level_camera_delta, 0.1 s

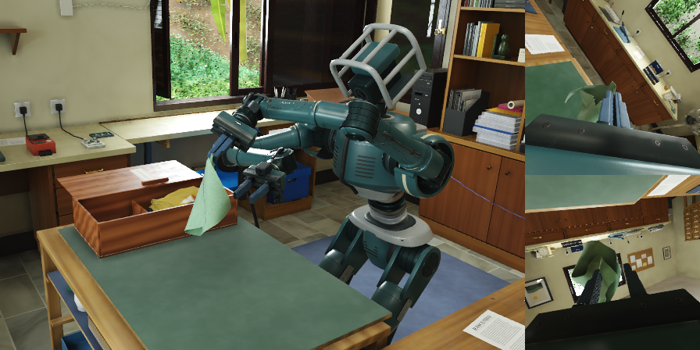R -29 494 1278, -52 21 -82, 84 1 -54, 39. L -108 372 1243, -47 43 -77, -86 -44 28, 2. Base. Camera 764, 1 32 95, 100 -3 0

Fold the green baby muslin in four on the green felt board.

R491493486502496499498 L500500500500500500499 B500500500
